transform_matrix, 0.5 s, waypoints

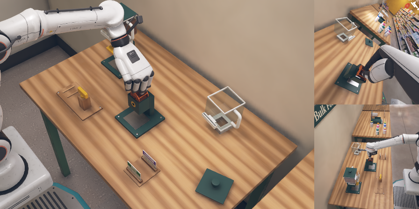R 593 -98 173, -1 5 -100, -1 -100 -5, 0, tips 21 56 176, 23 76 178, 9 64 89, -15 61 79, -31 60 72. Base. Camera 14 -847 1169, 44 49 -75, 76 -65 1
matrix: 1.000 -0.012 -0.009 0.593 -0.012 -0.999 0.047 -0.098 -0.010 -0.047 -0.999 0.173; gripper: 0.000; thumb: 0.021 0.056 0.176; index: 0.023 0.076 0.178; middle: 0.009 0.064 0.089; ring: -0.015 0.061 0.079; little: -0.031 0.060 0.072
base: 0.000 0.000 0.000

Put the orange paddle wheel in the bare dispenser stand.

matrix: 1.000 -0.012 -0.009 0.593 -0.012 -0.999 0.047 -0.098 -0.010 -0.047 -0.999 0.160; thumb: 0.022 0.063 0.174; index: 0.024 0.067 0.175; middle: 0.009 0.063 0.089; ring: -0.015 0.062 0.079; little: -0.031 0.059 0.072
